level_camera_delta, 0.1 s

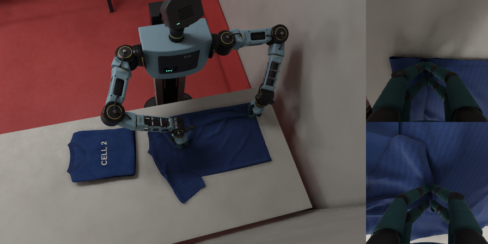R 54 1319 410, 11 99 -8, 51 -12 -85, 0, tips 18 -2 130, 19 10 133, -19 14 130, -19 -2 130. L 482 1330 604, 0 100 1, 23 0 -97, 0, tips 19 2 131, 19 -7 132, -19 -6 133, -19 9 133. Base. Camera 1362, 5 93 38, 100 -5 0

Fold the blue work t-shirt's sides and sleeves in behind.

R499506503t501523484i500461472m500467479r500532474 L500502499t500475483i500538471m500539470r500460471 B500500500
